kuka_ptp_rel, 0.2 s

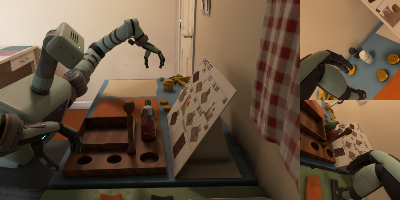R joints 137 142 -80 126 160 -75 -21, 417 -354 172, 38 14 -91, 52 79 34, 40, tips 13 13 104, 18 66 105, 4 65 105. L joints 122 116 -61 115 129 -103 69, 505 394 182, 0 0 -100, -99 -12 0, 50, tips 13 -8 104, 18 -70 105, 3 -70 105. Torso joints 44. Base. Camera 671 -783 482, -15 92 -37, 99 15 -2

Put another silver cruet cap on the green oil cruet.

R: GRIP(39.8)
L: PTP_REL {A1 -1.91, A2 3.75, A3 -1.85, A4 -4.02, A5 -1.05, A6 3.66, A7 -7.50}
L: GRIP(49.7)
